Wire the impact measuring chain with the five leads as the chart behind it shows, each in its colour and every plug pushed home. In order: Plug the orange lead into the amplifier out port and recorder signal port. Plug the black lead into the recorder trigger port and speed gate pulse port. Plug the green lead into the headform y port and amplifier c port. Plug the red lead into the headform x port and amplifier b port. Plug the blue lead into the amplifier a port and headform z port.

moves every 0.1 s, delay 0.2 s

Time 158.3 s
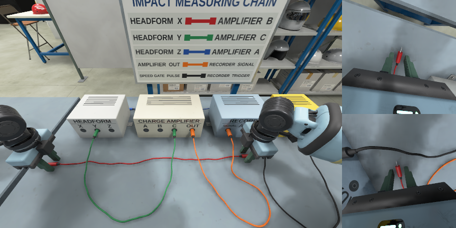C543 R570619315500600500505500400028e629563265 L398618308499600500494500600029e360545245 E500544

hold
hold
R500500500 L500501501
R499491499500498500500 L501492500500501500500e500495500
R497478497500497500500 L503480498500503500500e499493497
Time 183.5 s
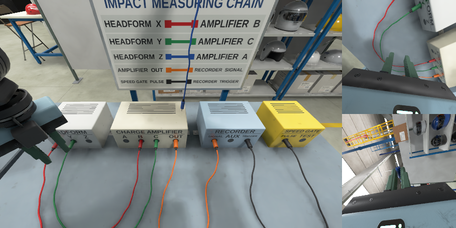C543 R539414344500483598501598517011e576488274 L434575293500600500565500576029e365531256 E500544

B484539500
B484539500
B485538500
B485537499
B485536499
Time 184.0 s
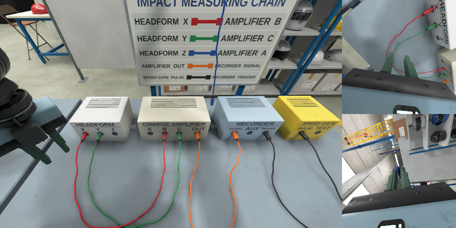C543 R539414344500483598501598517011e576488274 L434575293500600500565500576029e365531256 E500544

B486534499
B487532500
B488530500
B489528500
B490526499
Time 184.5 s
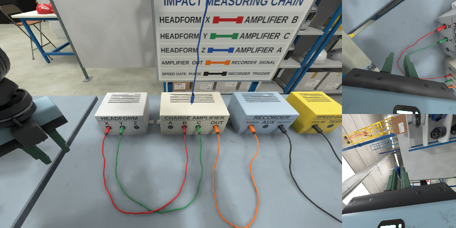C543 R539414344500483598501598517011e576488274 L434575293500600500565500576029e366531257 E500544

B491523499
B492519500
B493516500
B494514500
B496511500
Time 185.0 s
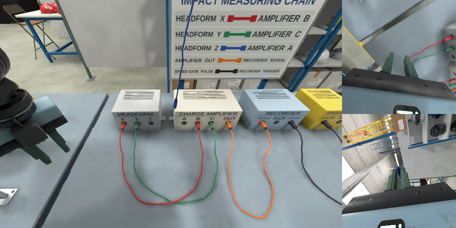C543 R539414344500483598501598517011e578488275 L434575293500600500565500576029e368531257 E500544

B497507500
hold
hold
hold
hold
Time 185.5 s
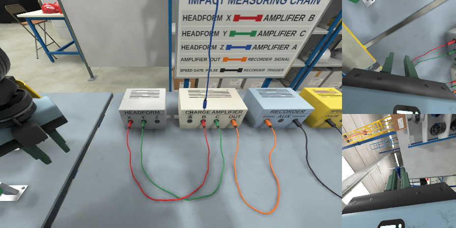C543 R539414344501483598501598517011e578488275 L434575293500600500565500576029e368531257 E500544

hold
hold
hold
hold
hold
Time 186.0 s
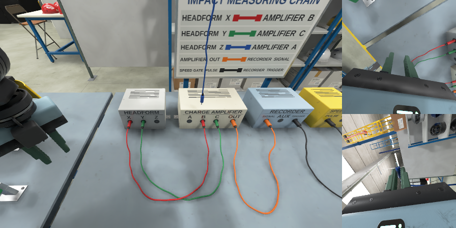C543 R539414344500483598501598517011e578488275 L434575293500600500565500576029e367531257 E500544

hold
Re503498497
Re505495494
Re506494493
R497500497500498500500
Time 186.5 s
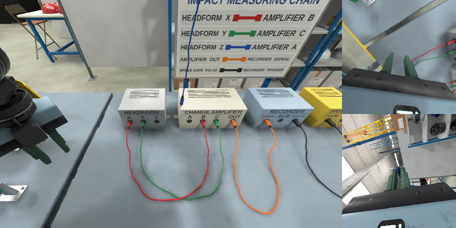C543 R539414344501483598501598517011e579487273 L434575293500600500565500576029e367531257 E500544

R488502492498494500500
R478505486497490499500e495505506
R469507480496486499500e493506508
R465508477496484499500
R465509475496482499500
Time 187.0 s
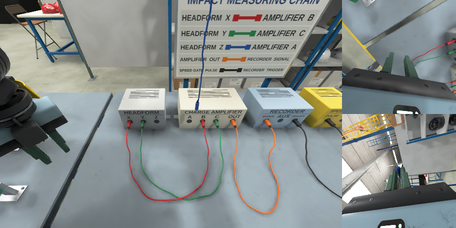C543 R534415340492485599500599515011e579487273 L434575293500600500565500576029e367531257 E500544

R467512477495482499500
R473516481495485499500
R479522486494488499500
R486529491492494497500e505508505
R492533495491498496500
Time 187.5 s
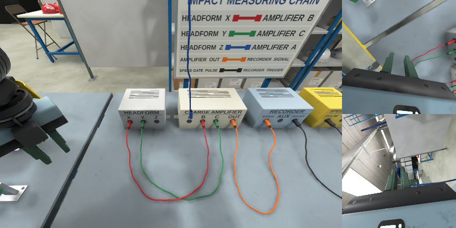C543 R516421329463494593498600506011e577490277 L434575293500600500565500576029e367531257 E500544

R496535497492500496500
R499536499492500497500
R501537501492500496500
R502537501492500496500
R504536500492500496500e515510503
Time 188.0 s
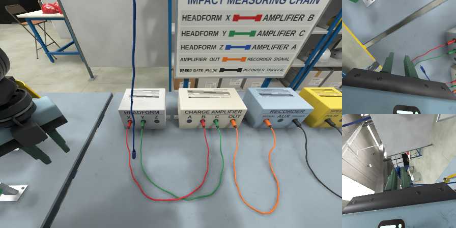C543 R512441326458511590504599490011e581498282 L434575293500600500565500576029e367531257 E500544

R512536499492501497500e521509500
R527536499490503496500e525512499
R539537500488504496500e528516499
R545536500487504496500e530517497
R546537500487504495500e530518496
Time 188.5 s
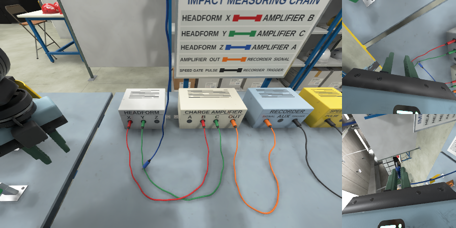C543 R520461326462528588510596474011e593505282 L434575293500600500565500576029e367531257 E500544

R546537500487505495500e530518494
R546536499488505496500e535513486
R546537499488505496500e539511479
R546537499487504495500e538509475
R546537498487504495500e532512478
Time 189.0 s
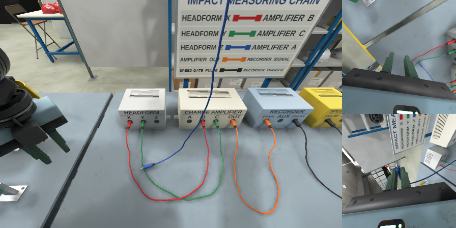C543 R542479325471548583514588454011e607513279 L434575293500600500565500576029e367531257 E500544

R545537498487505496500e530512477
R543540499487505496500e528512476
R541542498487504496500
R539545497485504496500
R536546496483504496500e517514483
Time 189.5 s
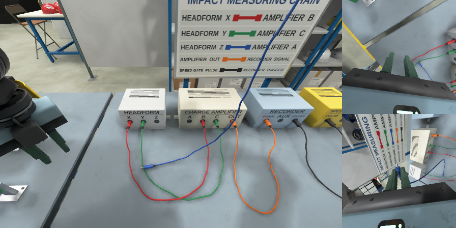C543 R569502324483570569515572432011e628521264 L434575293500600500565500576029e367531257 E500544

R533548495482503496500e516512482
R531549494482503497500e513513485
R529551495481503497500
R528551495481503497500
R527551494482503497500
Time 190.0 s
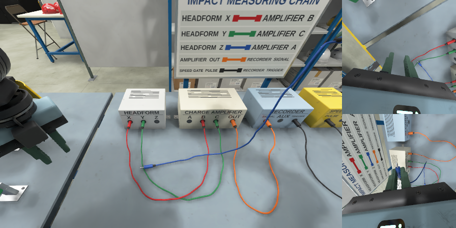C543 R586526322491587548514548414011e635528257 L434575293500600500565500576029e367531257 E500544

R527551494482503497500
R527550494482503497500
R525546494483503497500
R520539495486502498500e503508498
R514527497490502498500
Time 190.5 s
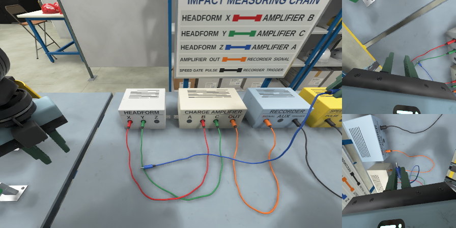C543 R602556318498599512510512401011e638538253 L434575293500600500565500576029e367531257 E500544

R507513498
hold
R500500500
hold
hold
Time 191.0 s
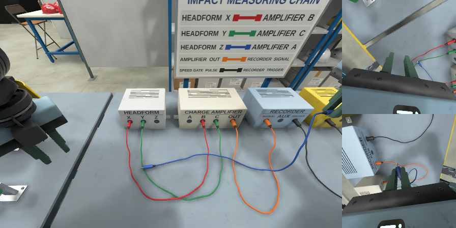C543 R608565316500600500508500400011e639540252 L434575293500600500565500576029e367531257 E500544

hold
R499499500
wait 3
L510506502500497500500
L522514505500493500500
L533521508500489500500
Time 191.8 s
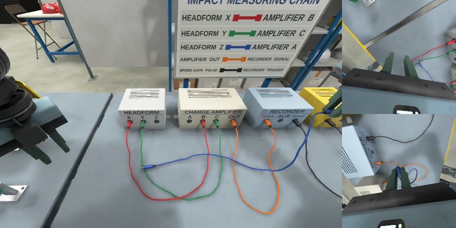C543 R607565316500600500508500400011e639540252 L435575293500600500565500576029e368531259 E500544

L541525511500487500500
L545528511501486499500
L546529511501485499500e536502536
L546529511500485500500
L545528511500486500500
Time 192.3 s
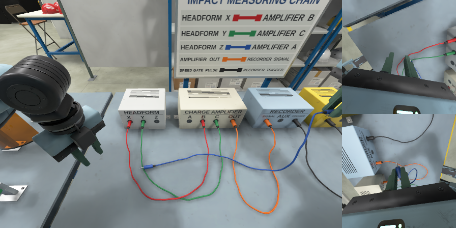C543 R607565316500600500508500400011e639540252 L455588298500600500546500589029e384532277 E500544

L543527510501489499500
L539524509501493499500
L532519507500495499500
L525515506500496499500
L514509504
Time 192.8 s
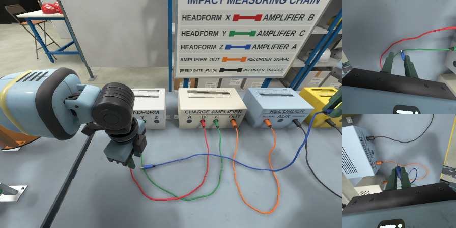C543 R607565316500600500508500400011e639540252 L478603303500600500527501596029e404538291 E500544

L504503501501500500500
hold
hold
hold
hold
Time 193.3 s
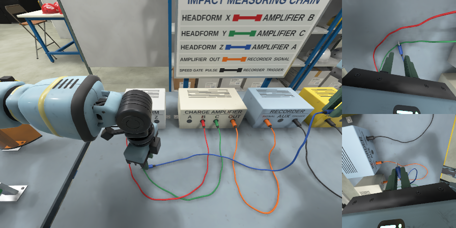C543 R607565316500600500508500400011e639540252 L482606305500600500525500597029e407539293 E500544

L500508503501499504496
L500516504501498507494e516501506
L500522503501499506500e514504505
L500523503501499504500
L500520501
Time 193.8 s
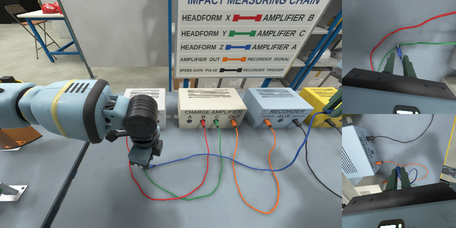C543 R607565316500600500508500400011e639540252 L483610306494600501523500597023e411540294 E500544

L500515500
L500508500
L500503500
L500503500500500500477
R500500501
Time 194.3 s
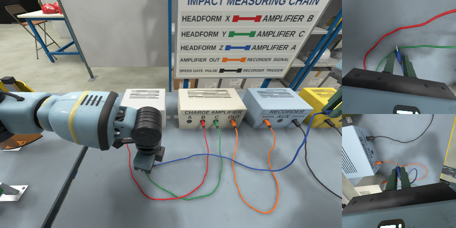C543 R607566317500600500508500400011e639540253 L482618306491600502523500597023e414544295 E500544

hold
hold
R500502501 L500502501501501499500
R499512500500499500500 L501498501
R499525499 L502493500500501498500
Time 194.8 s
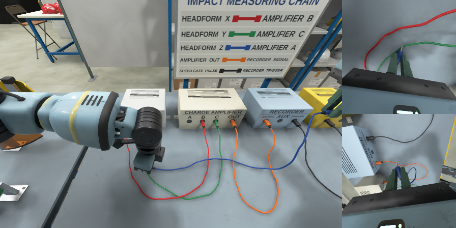C543 R607566317500600500508500400011e639540253 L482618306491600501523501597011e414544295 E500544

R499535498500498500500 L503488499500502497500
R498541498500498500500 L503484498500502497500
R498544498500498501500 L502483498499502497500
R497544499500497501500 L502484499498502497500
R496543499500497500500 L502485501499502497500
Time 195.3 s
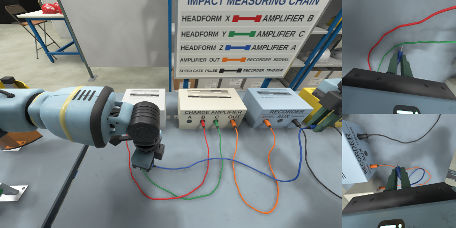C543 R606585316500600500512500401011e641546249 L484612305496600501526500597011e411542294 E500544

R493540499500497500500 L501485503499503497500
R485529500500492500500 L500486505499508498500e496490498
R477515503500487500500 L499487507500512499500e499492499
R471503506501484500500e492500517 L498488509500514500500e498493499
R467496507500482500500 L497490511500516500500
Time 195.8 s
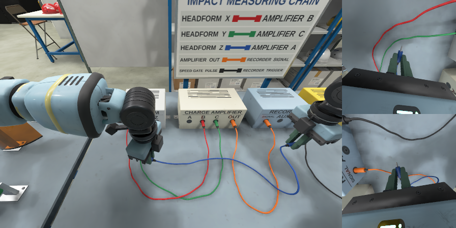C543 R600602316500600500525500403011e640551250 L484604307500600500537500593011e409538293 E500544

R466491507500482500500 L497490513500516500500
R465492506500482500500 L497491513500516500500
R465492507500482500500 L496492514500516500500
R466492507500482500500 L496493514500516500500
R466493507500482500500 L496494513500516500500
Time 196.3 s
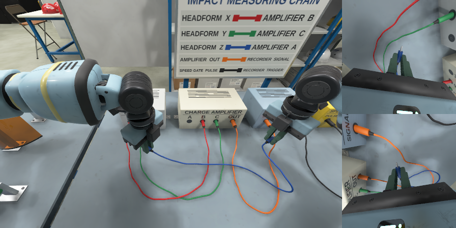C543 R582599319500600500555500417011e633551262 L482598314500600500563500577011e409536293 E500544

R467495506500482500500e482497522 L496495512500517500500
R467496507500482500500e482495521 L496496512500517500500
R467497507501482501500e480498521 L496497511500516500500
R467499507500482500500 L496498511501516500500
R467500508500482500500 L496499511501516500500
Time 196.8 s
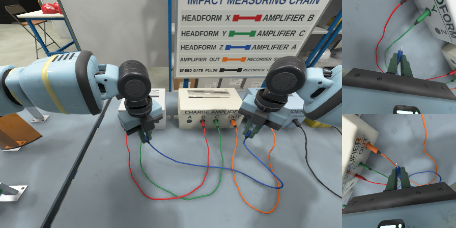C543 R565596323500600500578500438011e625549272 L480596320500600499582500557011e409536293 E500544

R467502508500482500500 L496501510500516500500e500500500
R468504507501482500500 L497502509500516500500e500501500
R469505507501482500500 L497503508500516500500e500501500
R470506508500482501500 L497504508500516500500
R471506508500482501500 L497505508500516500500
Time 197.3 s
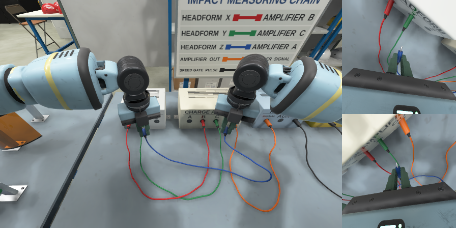C543 R546597328500600500596500471011e610550285 L478596326500600500596500527011e409537293 E500544

R474506510500484500500 L497505509500515500500
R479507512500488500500 L497507511500511500500
R483509514501491500500 L498508514500508500500
R487510516501494500500 L499510517500505500500
R490510516500497500500 L499510517499503500500
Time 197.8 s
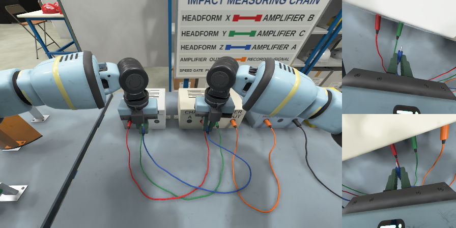C543 R534600333500600499600500495011e599552290 L477599331500600500600500504011e410539293 E500544

R495507510 L499507510
hold
L500499500
hold
hold
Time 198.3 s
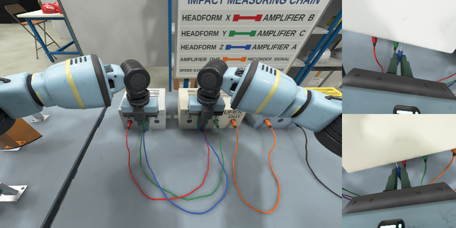C543 R531604338500600500600500500011e593553293 L476602336500600499600500500011e412542295 E500544

R500500501500499500500
hold
hold
hold
R493503501 L508504502502500500500
R486506501500499500500 L516507504504500500500
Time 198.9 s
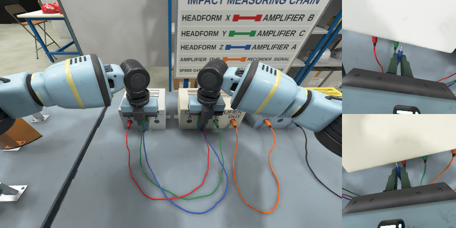C543 R531604338500600500600500500011e593553293 L476602336500600499600500500011e412542295 E500544

R482509502 L519509505505500500500e514500504
R483508503500499500500 L519509505505500500500
R486506503 L515507506504500500500
R490505504 L511505506503500500500
R495503506 L505502507
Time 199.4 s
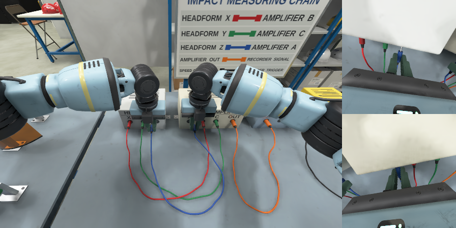C543 R524607339500600500600500502011e587555295 L484606338500600505600500500011e418542296 E500544

R499501507500499500500 L502501507
R500499508 L500500508
R499499507 L500500507
R500500505 L500500506
hold
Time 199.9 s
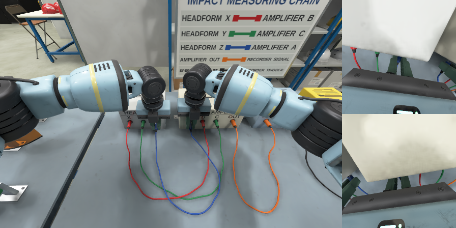C543 R522608343500600499600500503011e582555296 L486607342500600507600500501011e422544297 E500544

hold
hold
hold
R499500506 L500500506
R499500509 L500500510
R499500511e494496502 L500500511
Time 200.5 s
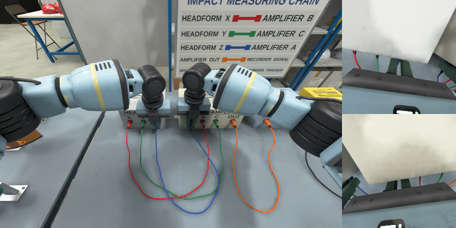C543 R522608344501600499600499503011e581555296 L486607343500600507600500501011e423544298 E500544

R499500512e494496502 L500501512
R499500512502500501500e497497501 L500501512
hold
hold
R499500507
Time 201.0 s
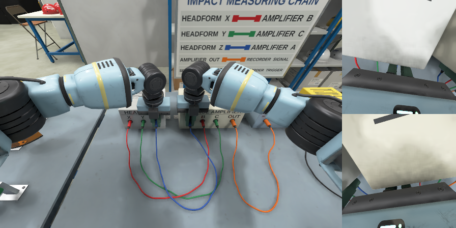C543 R522608347501600498600499503011e579554297 L486607346499600506600501501011e425544299 E500544

R499500505 L500501506
R499500503 L500501504
R499500501 L500501502
R500500500 L500501500
hold
hold
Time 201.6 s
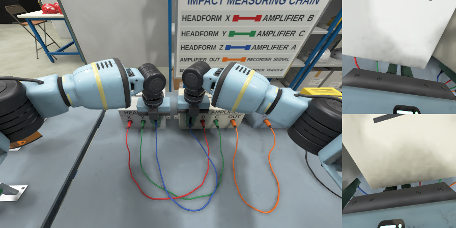C543 R522608346500600499600500502011e580554296 L486607345500600507600500501011e424544298 E500544

hold
R499500500500500500517 L500500500500500500517
hold
hold
R500500500
L500500500
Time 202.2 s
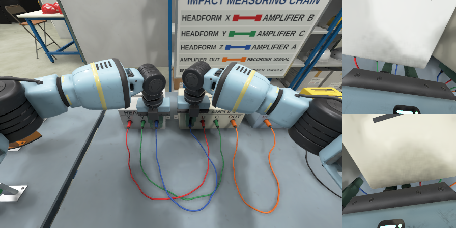C543 R522608345500600500600500502011e581554296 L486607345500600508600500501028e423544297 E500544

hold
R500500500
hold
R500498499 L500499499
R500490494 L500490495
R501479488 L499479489
